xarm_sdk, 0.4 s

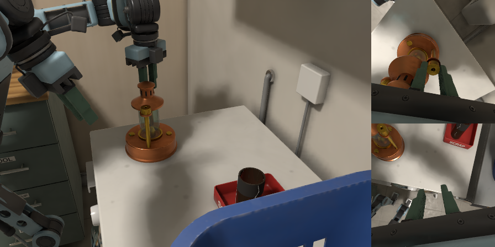R 397 -189 260, 41 7 -91, 62 -75 22, 31. L 493 120 172, 0 -1 -100, 64 77 0, 24. Base. Camera 553 -681 537, 5 85 -52, 100 -6 -1
right.set_servo_cartesian([397.2, -189.2, 260.0, 166.4, -20.7, 44.7])
right.set_gripper_position(242)
left.set_servo_cartesian([493.1, 120.2, 172.3, -179.7, 0.2, 140.4])
left.set_gripper_position(182)
base.move(0.0, 0.0, 0.0)

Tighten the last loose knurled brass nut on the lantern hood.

right.set_servo_cartesian([396.5, -189.2, 260.0, 166.4, -20.7, 44.7])
left.set_servo_cartesian([492.1, 120.4, 173.0, -179.7, 0.2, 171.9])
left.set_gripper_position(298)
base.move(-0.1, -0.1, 0.0)
